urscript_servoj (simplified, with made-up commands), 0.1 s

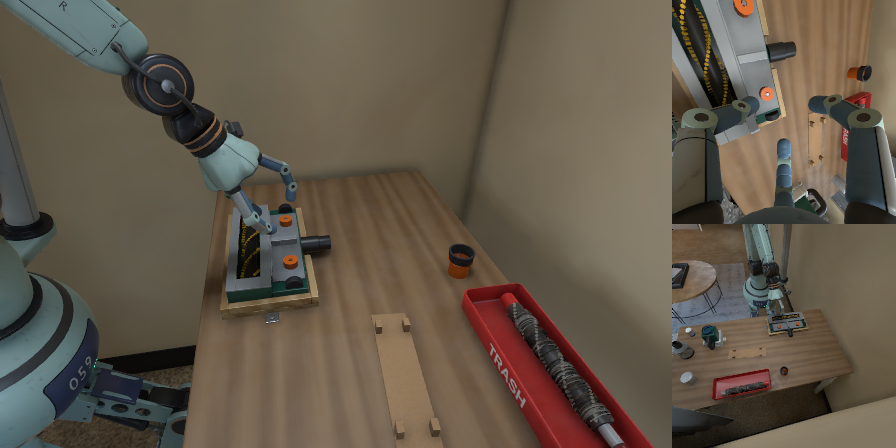R joints -20 -9 138 -20 11 69, 366 128 166, 47 15 -87, 77 -55 32, 62, tips 0 -39 147, 34 19 146, -34 19 146. Torso joints 146. Base. Camera 455 -423 517, 3 82 -57, 100 -4 -1
servoj([-0.3407, -0.1615, 2.4157, -0.3558, 0.1936, 1.2039])
rq_move(144)
set_thumb([0.000, -0.039, 0.147])
set_index([0.034, 0.019, 0.146])
set_middle([-0.034, 0.019, 0.146])
set_torso([0.146])
set_base([0.000, 0.000, 0.0000])

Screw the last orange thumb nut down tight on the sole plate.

halt
